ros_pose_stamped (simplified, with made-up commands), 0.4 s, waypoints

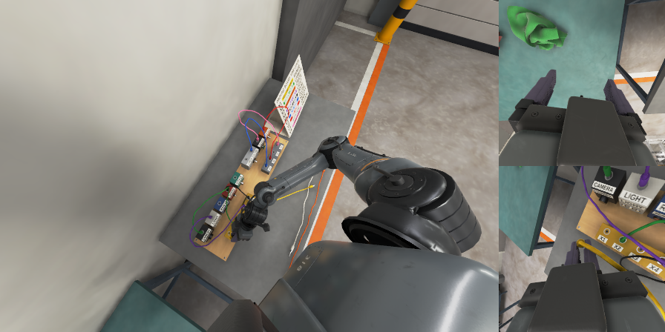R 230 22 183, 1 60 -80, 76 -52 -39, 13. L 166 626 222, 0 0 -100, 0 -100 0, 94. Base. Head -45 68. Camera 200 -40 975, 26 -26 -93, -71 -71 0
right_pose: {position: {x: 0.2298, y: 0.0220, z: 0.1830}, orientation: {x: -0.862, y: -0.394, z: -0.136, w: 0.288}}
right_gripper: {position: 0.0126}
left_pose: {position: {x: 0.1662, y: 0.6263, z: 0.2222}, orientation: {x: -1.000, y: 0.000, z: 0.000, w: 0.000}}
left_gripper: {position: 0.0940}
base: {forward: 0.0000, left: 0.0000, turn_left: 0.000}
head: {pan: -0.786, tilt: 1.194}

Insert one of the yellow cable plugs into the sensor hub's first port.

right_pose: {position: {x: 0.2591, y: 0.0265, z: 0.1254}, orientation: {x: -0.828, y: -0.476, z: -0.242, w: 0.169}}
right_gripper: {position: 0.0000}
left_pose: {position: {x: 0.1664, y: 0.6267, z: 0.2226}, orientation: {x: -1.000, y: 0.000, z: 0.000, w: 0.000}}
base: {forward: -0.0001, left: 0.0000, turn_left: 0.000}
